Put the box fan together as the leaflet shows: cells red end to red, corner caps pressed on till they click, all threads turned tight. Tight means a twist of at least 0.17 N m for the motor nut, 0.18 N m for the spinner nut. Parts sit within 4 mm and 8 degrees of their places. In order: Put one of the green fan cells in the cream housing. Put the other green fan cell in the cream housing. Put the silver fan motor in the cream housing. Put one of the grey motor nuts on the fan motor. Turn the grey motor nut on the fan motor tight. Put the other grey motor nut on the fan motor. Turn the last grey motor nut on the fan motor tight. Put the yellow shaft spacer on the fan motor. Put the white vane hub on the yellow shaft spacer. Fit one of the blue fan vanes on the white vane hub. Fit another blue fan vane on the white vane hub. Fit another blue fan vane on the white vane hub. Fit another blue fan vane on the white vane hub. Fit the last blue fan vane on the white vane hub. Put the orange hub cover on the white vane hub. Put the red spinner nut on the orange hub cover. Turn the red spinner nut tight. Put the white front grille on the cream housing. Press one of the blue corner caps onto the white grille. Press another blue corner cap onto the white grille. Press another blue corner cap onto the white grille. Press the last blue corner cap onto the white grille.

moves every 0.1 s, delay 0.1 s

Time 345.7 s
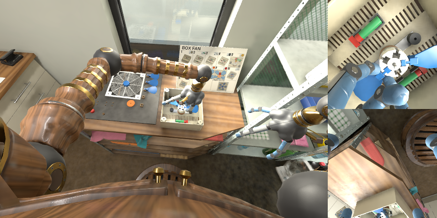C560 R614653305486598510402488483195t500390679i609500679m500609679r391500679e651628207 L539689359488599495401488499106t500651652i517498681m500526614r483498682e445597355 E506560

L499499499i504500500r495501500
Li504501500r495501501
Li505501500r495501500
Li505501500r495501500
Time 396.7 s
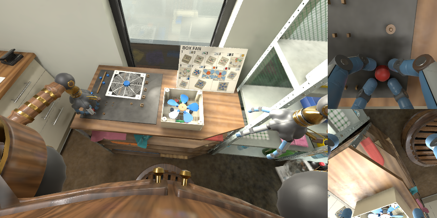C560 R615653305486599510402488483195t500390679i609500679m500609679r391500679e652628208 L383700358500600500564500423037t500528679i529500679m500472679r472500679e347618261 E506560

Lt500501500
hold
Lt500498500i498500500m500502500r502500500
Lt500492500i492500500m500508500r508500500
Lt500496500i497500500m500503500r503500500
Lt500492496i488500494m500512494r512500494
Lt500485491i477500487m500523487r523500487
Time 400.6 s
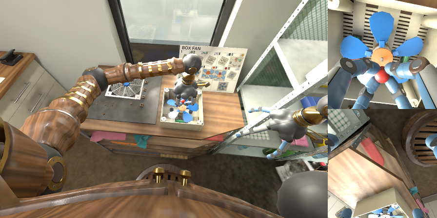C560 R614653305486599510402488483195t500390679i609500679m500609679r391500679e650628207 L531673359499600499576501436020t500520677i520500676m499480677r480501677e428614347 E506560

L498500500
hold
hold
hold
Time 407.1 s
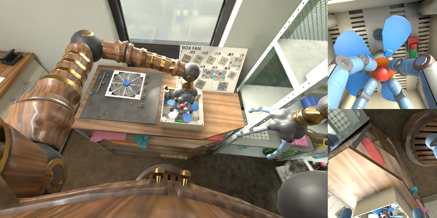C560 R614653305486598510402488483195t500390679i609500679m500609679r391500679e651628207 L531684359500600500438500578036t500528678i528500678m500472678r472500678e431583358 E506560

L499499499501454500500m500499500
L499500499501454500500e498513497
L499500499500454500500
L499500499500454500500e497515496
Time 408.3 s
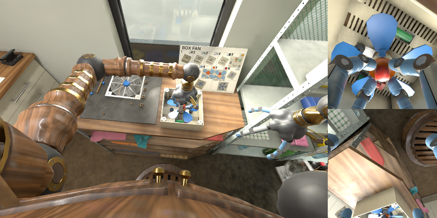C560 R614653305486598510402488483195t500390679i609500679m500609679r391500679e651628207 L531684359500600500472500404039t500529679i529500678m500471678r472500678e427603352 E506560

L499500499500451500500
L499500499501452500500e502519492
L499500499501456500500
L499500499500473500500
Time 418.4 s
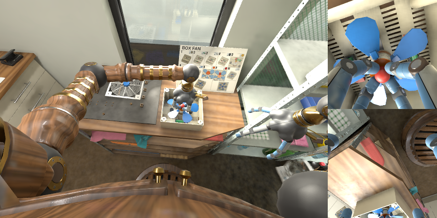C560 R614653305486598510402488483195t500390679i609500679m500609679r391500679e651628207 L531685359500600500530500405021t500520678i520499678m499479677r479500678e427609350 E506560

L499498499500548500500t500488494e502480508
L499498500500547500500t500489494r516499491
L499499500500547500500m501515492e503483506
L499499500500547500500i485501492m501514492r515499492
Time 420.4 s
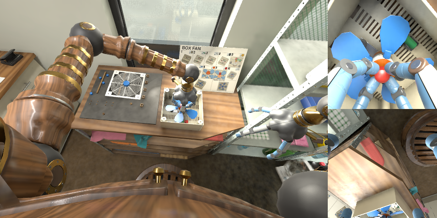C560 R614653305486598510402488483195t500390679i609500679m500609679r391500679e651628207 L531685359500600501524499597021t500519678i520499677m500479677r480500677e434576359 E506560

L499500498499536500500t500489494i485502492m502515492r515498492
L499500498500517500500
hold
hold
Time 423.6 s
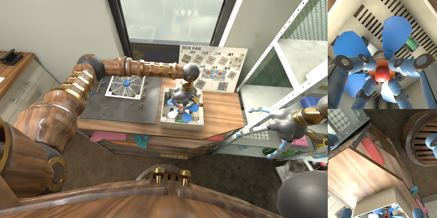C560 R614653305486599510402488483195t500390679i609500679m500609679r391500679e651628207 L531685359500600500499500400040t500530679i529500679m500470679r471500679e428602352 E506560

L499500499500453500500
L499500499500454500500e501519492
L499501499501470500500
L499500499501490500500
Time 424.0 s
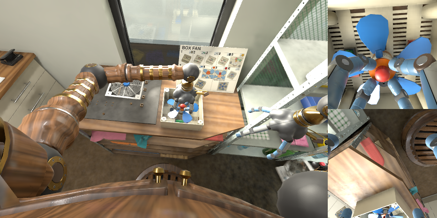C560 R614653305486598510402488483195t500390679i609500679m500609679r391500679e651628207 L531685359500600500564500423040t500530679i529500679m500470679r471500679e427611349 E506560

hold
hold
L499498499
hold
hold
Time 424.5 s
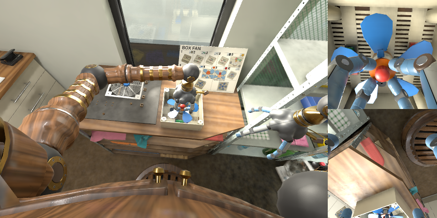C560 R614653305486598510402488483195t500390679i609500679m500609679r391500679e651628208 L531685359500600500566500425040t500530679i529500679m500470679r471500679e427612348 E506560

L499499498
hold
L499499499
Lt500498500i496500500m500503500r503500500
Lt500492500i494500500m500505500r505500500
Lt500495500i494500500m500506500r505500500
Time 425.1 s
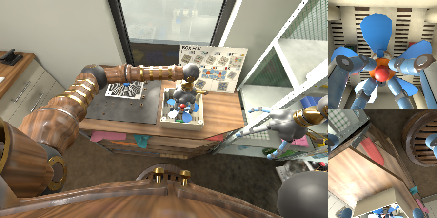C560 R614653305486598510402488483195t500390679i609500679m500609679r391500679e651628208 L531684359500600500566500425039t500529679i528500679m500471679r471500679e427612348 E506560

Lt500495500i494500500m500506500r505500500
Lt500496500i496500499m500506499r505500499
Lt500496498i493500496m500506497r506500497
Lt500493496i488500493m500511494r510500494
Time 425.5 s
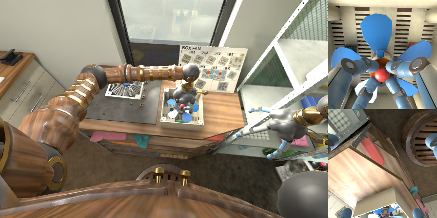C560 R614653305486598510402488483195t500390679i609500679m500609679r391500679e651628208 L531684359500600500566500425025t500522679i522500680m500477679r477500679e427612348 E506560

Lm500510494
hold
Li488500494m500510494r509500495
L499498499500503500500t500493496r510500495
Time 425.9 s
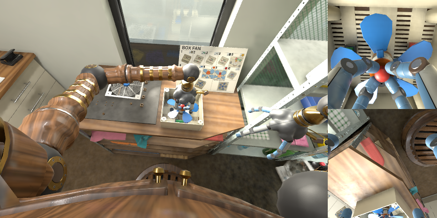C560 R614653305486598510402488483195t500390679i609500679m500609679r391500679e651628207 L531685359500600500566500425022t500521678i521500678m500479678r479500677e427612348 E506560

L499498499500521500500i487500493m500511494e501489505
L499498499500540500500r511500494
L499498499500547500500t500492495i486500492m501513493r512500493e502479509
L499498499500548500500t500490494i482500490m501516491r516500491
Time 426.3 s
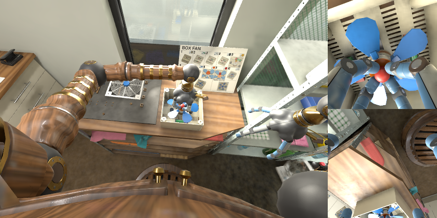C560 R614653305486598510402488483195t500390679i609500679m500609679r391500679e651628207 L531685359500600500530500405022t500520677i520500678m499479678r479500677e427608350 E506560

L499498499500547500500t500488493i480501488m501519489r519500489e503480508
L499498499500547500500t500487493i479501488m501521488r520500489
L499498499499547500500i478501487r520499488e503483506
L499498499499547500500m502520488
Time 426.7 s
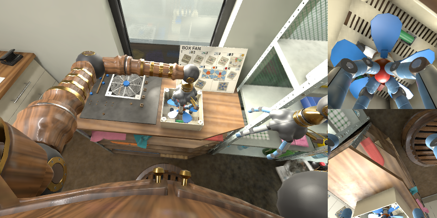C560 R614653305486598510402488483195t500390679i609500679m500609679r391500679e651628207 L531685359500600501458500409021t500520677i520500678m499479677r480500677e428600353 E506560

L499498499500547500500i479501488e504482506
L499498499500547500500r520499489
L499499499500547500500
L499498499500547500500e505486504
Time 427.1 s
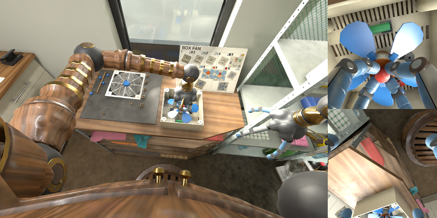C560 R614653305486598510402488483195t500390679i609500679m500609679r391500679e651628207 L531685359500600500408500461021t500520677i520500678m500480677r480500677e429592356 E506560

L499498499500547500500
L499499499500547500500i480501488m501519489r519499489e506485504
L499498499500547500500
L499498499500547500500e506487503
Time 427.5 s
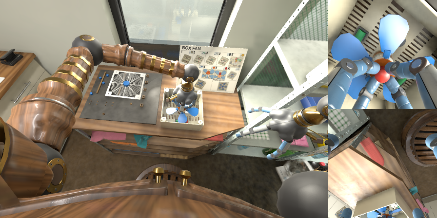C560 R614653305486598510402488483195t500390679i609500679m500609679r391500679e651628207 L531685359500600500405500533021t500520677i520500677m500480677r480500677e431586357 E506560

L499498499500546500500
L499498499500546500500e505490502
L499498499500547500500
L499498498500547500500e505489502
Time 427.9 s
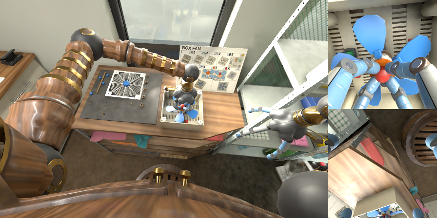C560 R614653305486599510402488483195t500390679i609500679m500609679r391500679e651628207 L531686359500600500451500587021t500520677i520500677m500480677r480500677e432581358 E506560

L499498498500547499500
L499498499500547499500e506488502
L499498499500547500500
L499498498501547500500
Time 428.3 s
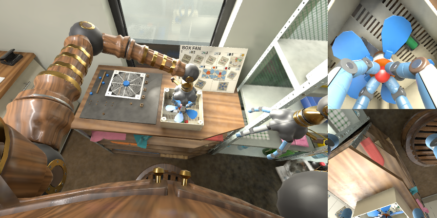C560 R614653305486599510402488483195t500390679i609500679m500609679r391500679e651628207 L531685359500600500522500598021t500520677i520500677m499480677r480500677e434575359 E506560

L499498498500545500500i480501489m503519490e505492501
L499498499500529500500
hold
L499498499500501499500t500488494i482501491m502516491r517499491
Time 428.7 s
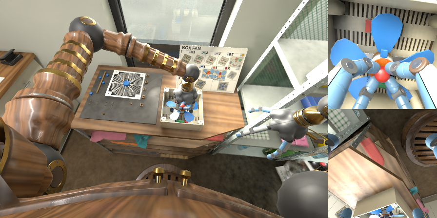C560 R614653305486599510402488483195t500390679i609500679m500609679r391500679e651628207 L531685359500600500569500573021t500520677i520500678m500480677r480500677e436572360 E506560

Lt500491495i486501493m502513493r513499493
L499499499500500500500t500492496i488501494m501511494r512499494
L499498499t500497498i495500498m501504498r505500498
L499497499t500501500i501500500m500499500r500500499
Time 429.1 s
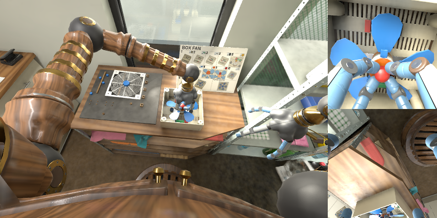C560 R614653305486599510402488483195t500390679i609500679m500609679r391500679e651628207 L531685359500600500569500573022t500520678i520500678m500479678r479500677e436572360 E506560

L499497499r499500500
L499497499500498500500t500501499i501500499m500499499r499500499
L499497499500482500500t500502499i501500499m500499499r498500499
L499498499500463499500t500504500i505500500m500496500r496500500e497507499
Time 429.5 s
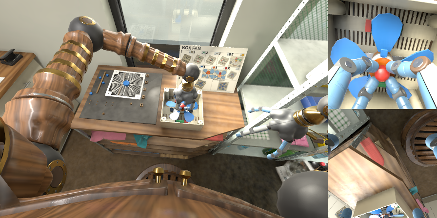C560 R614653305486598510402488483195t500390679i609500679m500609679r391500679e651628207 L531684359500600500565500576026t500523677i523500678m500477678r477500677e436572360 E506560

L498499499500454499500t500505501i506499500m500494501r495500501
L498500499500453500500m500495501e498509499
L499500499500453500500t500502501r497500501
L500499499500453500500t500501501e500509499
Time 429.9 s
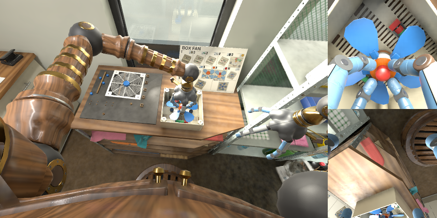C560 R614653305486598510402488483195t500390679i609500679m500609679r391500679e651628207 L531685359500600500500500600037t500528678i529500678m500471678r473500678e434576359 E506560

L499499499500453500500
L499499499500453500500t500501500
L499500499500454500500e498512498
L499500499500454500500
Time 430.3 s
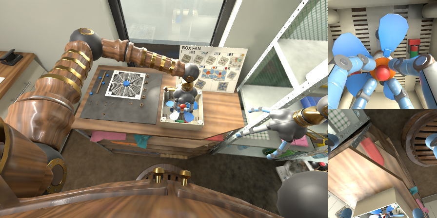C560 R614653305486598510402488483195t500390679i609500679m500609679r391500679e651628207 L531684359500600500433500574038t500529679i529500678m500471679r472500678e432581358 E506560

L499499499500453500500e499511498
L499499499500453500500
L499500499500453500500e498513497
L499500499500453500500
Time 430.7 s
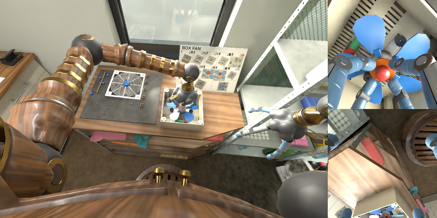C560 R614653305486598510402488483195t500390679i609500679m500609679r391500679e651628207 L531685359500600500401500511039t500529679i529500678m500471679r472500678e430586357 E506560

L499499500500454500500e499513497
L499500499500454500500
L499499499501453500500e498514496
L499499499501453500500
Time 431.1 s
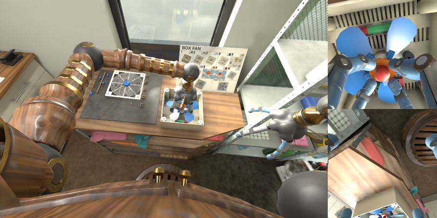C560 R614653305486598510402488483195t500390679i609500679m500609679r391500679e651628207 L531685359500600500419500441039t500529679i529500678m500471679r472500678e429592356 E506560

L499499499500453500500e499514496
L499500499500453500500
L499500499500453500500
L499499499500454499500e499519493
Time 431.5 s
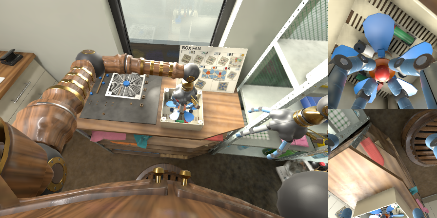C560 R614653305486598510402488483195t500390679i609500679m500609679r391500679e651628207 L531684359500600500480500402039t500529679i529500678m500471679r472500678e428598354 E506560

L499499499501454500500
L499500499501452500500e501517493
L499501499501453500500
L499500499500468500500
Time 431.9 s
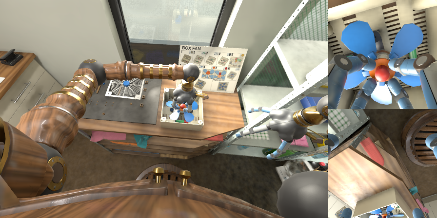C560 R614653305486598510402488483195t500390679i609500679m500609679r391500679e651628207 L531685359500600500551500414039t500529679i529500678m500471679r472500678e427607350 E506560

hold
hold
hold
hold
hold
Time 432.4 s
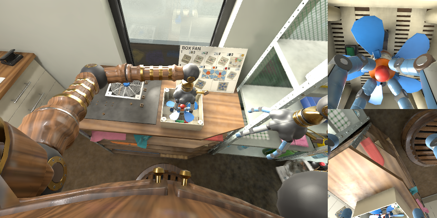C560 R614653305486598510402488483195t500390679i609500679m500609679r391500679e651628207 L531685359500600500566500425039t500529679i529500678m500471679r472500678e427611349 E506560

L499499498
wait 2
Lt500498500i499500500m500501500r500500501
Lt500495500i494500500m500504500r504500500
Li490500500
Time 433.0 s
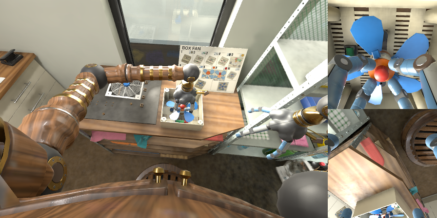C560 R614653305486598510402488483195t500390679i609500679m500609679r391500679e651628207 L531685359500600500566500425037t500528679i529500678m500471679r471500679e427611349 E506560

Lt500495500i496500500m500504500r505500500
Lt500495500i495500500m500505500r504500500
Lt500496500i500501500r505500500
Lt500499500i499500500m500501500r501500500
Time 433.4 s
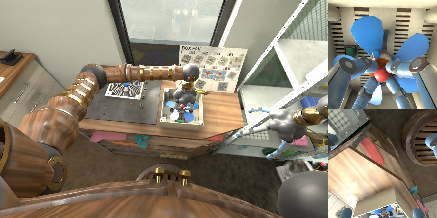C560 R614653305486598510402488483195t500390679i609500679m500609679r391500679e651628207 L531685359500600500566500425026t500522679i523500679m500476679r477500679e427611349 E506560

Lt500497498i494500497m500505497r505500497
Lt500494496i489500494m500510494r509500494
Lm500509495r508500496
Lt500494497i489500495m500510495r509500496
Lt500493496i487500493m500512494r511500494
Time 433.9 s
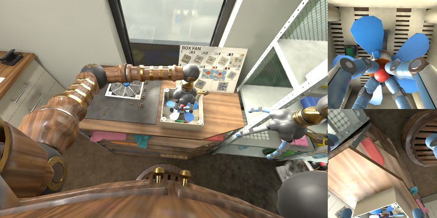C560 R614653305486598510402488483195t500390679i609500679m500609679r391500679e651628207 L531685359500600500566500425023t500520678i521500678m500478678r479500678e427611348 E506560

L498499499500501500500t500492496r512500494
L499499499500517500500e501490505
L499498499500537500500i486500493m500513494r512500494
L499498499500546500500t500490495i484500492m500515492r514500493e501479509
L499498499500548500500t500489494i482500490m501518490r517499491
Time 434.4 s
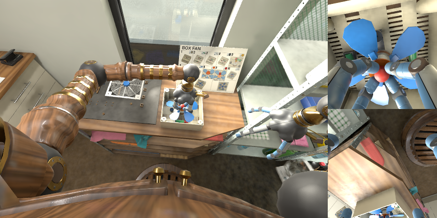C560 R614653305486598510402488483195t500390679i609500679m500609679r391500679e651628207 L531685359500600500542500409023t500520678i521500678m500478678r479500678e428607350 E506560

L499498499500547500500r517499490e502482507
L499499499500547499500
L499499499500547500500e503483506
L499499499500547500500
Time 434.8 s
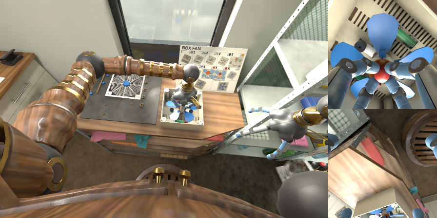C560 R614653305486598510402488483195t500390679i609500679m500609679r391500679e651628207 L531685359500600501470501405022t500520678i521500678m500478678r479500677e428599353 E506560

L500499499499547500500e506482506
L500499499499547500500
L500499499500547500500
L500499498500547500500e505486504
